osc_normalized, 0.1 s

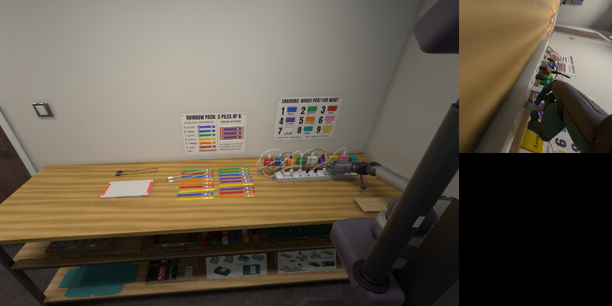R 699 -93 56, 87 9 -49, -8 100 5, 5, tips 17 33 107, 18 60 109, 7 45 63, -10 43 56, -22 42 50. Base. Camera -382 535 823, 85 1 -52, 0 -100 0

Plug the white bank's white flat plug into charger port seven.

[-0.006, -0.001, -0.007, 0.026, -0.009, -0.001, 1.00, 0.000, 0.000, 0.000, 0.000, 0.000, 0.000, 0.000, 0.000, 0.000, 0.000, 0.000, 0.000, 0.000, 0.000, 0.000, 0.000, 0.000, 0.000]
